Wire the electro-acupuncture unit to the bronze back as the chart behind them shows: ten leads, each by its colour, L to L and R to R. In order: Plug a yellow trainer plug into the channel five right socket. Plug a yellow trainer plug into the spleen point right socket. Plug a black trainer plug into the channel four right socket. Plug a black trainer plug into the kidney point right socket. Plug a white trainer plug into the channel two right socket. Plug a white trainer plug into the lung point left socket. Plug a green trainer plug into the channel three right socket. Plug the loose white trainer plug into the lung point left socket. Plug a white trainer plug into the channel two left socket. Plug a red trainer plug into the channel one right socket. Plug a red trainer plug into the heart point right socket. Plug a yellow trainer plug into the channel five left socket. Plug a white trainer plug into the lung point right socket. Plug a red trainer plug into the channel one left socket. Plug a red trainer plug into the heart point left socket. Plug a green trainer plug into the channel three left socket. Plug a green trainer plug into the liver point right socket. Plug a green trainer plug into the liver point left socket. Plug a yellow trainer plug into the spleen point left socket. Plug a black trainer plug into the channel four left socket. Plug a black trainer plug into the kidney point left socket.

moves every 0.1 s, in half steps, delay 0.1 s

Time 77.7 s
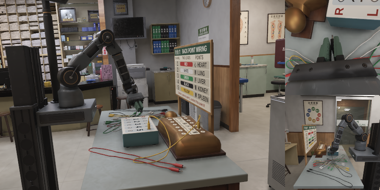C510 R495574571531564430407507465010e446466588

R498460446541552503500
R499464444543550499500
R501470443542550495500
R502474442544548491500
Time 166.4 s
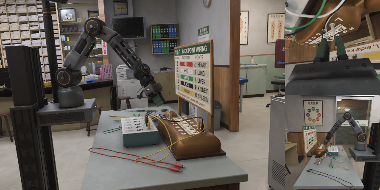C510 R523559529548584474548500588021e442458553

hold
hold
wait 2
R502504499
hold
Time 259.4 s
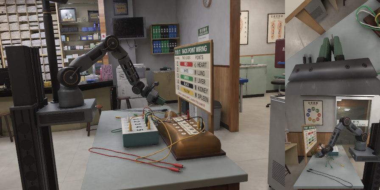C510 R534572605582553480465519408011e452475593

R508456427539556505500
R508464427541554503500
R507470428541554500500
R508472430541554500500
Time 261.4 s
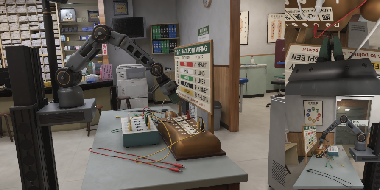C510 R544560531547588492487516598011e452468550

R503532488519524495500
R501524494512514498500
R499512498
hold
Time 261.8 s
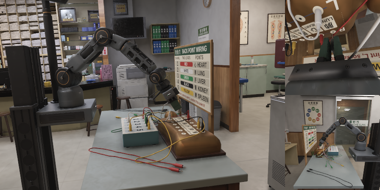C510 R544567527549587496507501600011e455472547

R500500500500500500500
hold
hold
R500506503499500493500
R498512501499500486500
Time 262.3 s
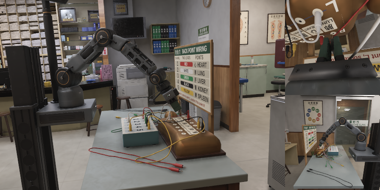C510 R544567527549587496507500600011e455472546

R501514502499500483500
R509514498499500486500
R518510496
R528504496
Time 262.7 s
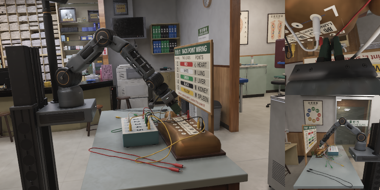C510 R545570527558581496507500600011e456473546

R530500499
R528500500
R518498501499500498500
R506498501
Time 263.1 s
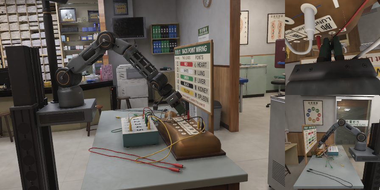C510 R551571527559581496507500600011e459477546

hold
hold
R488502497
R476502496
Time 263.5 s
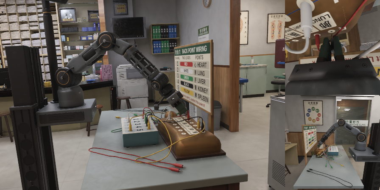C510 R552571527559580495507501600011e459477546

R478502492
R488506489
R505508491
R520504497
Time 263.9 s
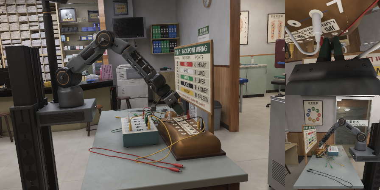C510 R548571525559580495507500600011e457475545

R522500508
R514500514
R506498511
hold
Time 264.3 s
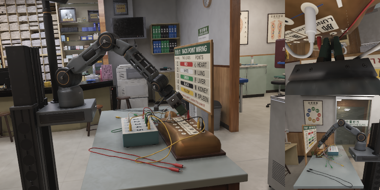C510 R551572526559580495507501600011e459477545

hold
hold
R501502502
R498504501
R498510501
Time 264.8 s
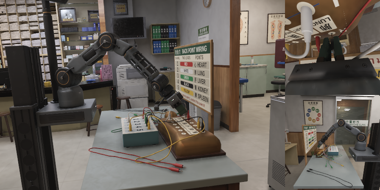C510 R552572527559580495507501600011e459478546

R500512500
R500510500
hold
hold
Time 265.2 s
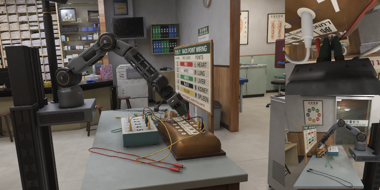C510 R551573527560580495507501600011e460478546

R500518500
R500530500
R500534500
R497540500
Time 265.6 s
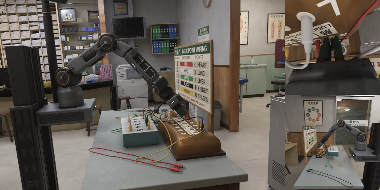C510 R552575527561579495507501600011e460479545

R496540501
R496536501
R496520501
R496506501
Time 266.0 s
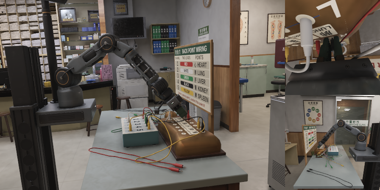C510 R552575527562579495507501600011e461480545

R496504501
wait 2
R496502501
R496500501501500502510
R497500500501500502506
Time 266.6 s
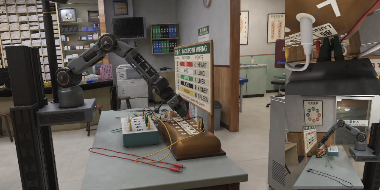C510 R552575527560580495507501600011e460479545

hold
hold
R498498501
R498490501
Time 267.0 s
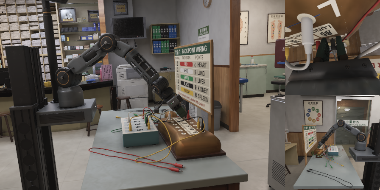C510 R552575527560580496507500600021e460479545

R500482500
R500486500
hold
hold
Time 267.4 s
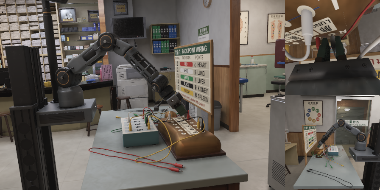C510 R551572527559580496507500600017e459478546

R500500500500500500483
hold
hold
hold
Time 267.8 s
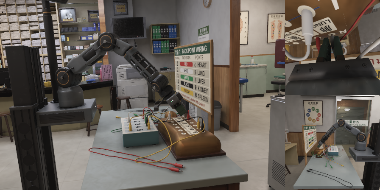C510 R551572527559580496507500600012e459478546

hold
hold
R500510500
R500522500
R500534500
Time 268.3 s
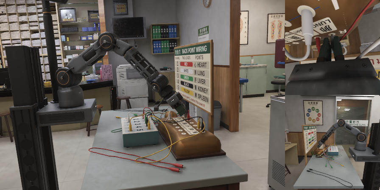C510 R551573527560580495507500600011e460478546

R497542500
R497534500
hold
R496534501501500507500
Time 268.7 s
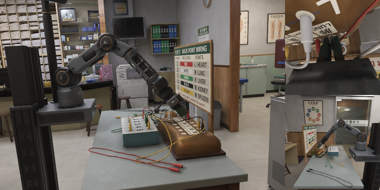C510 R552574527562579495508500600011e461479545

R496532501
R496520501
R496508501
R496506501
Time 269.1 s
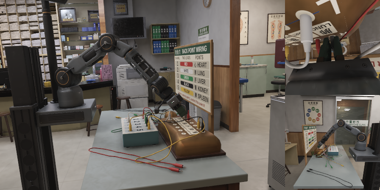C510 R552574527561579495508501600011e460479545

hold
hold
R497502500
R497498500
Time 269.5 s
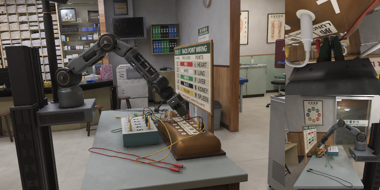C510 R552574527560580495508500600011e460479546

hold
hold
R498498501
R498500501500500500511
hold
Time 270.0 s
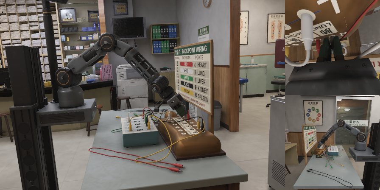C510 R552574527559581495508500600011e460479546

hold
hold
hold
hold
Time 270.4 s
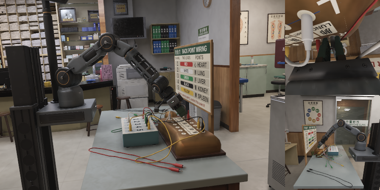C510 R551574527559581495508500600019e460479546

R497496500
R488482502
R478466502
R468446502
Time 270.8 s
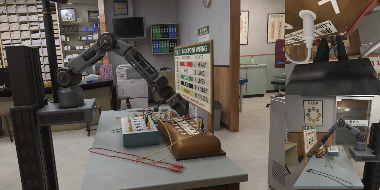C510 R550573527559581495508500600022e459477546

R461436503502502499514
R465438495510514497500
R473448486522528495500
R481462469531542494500
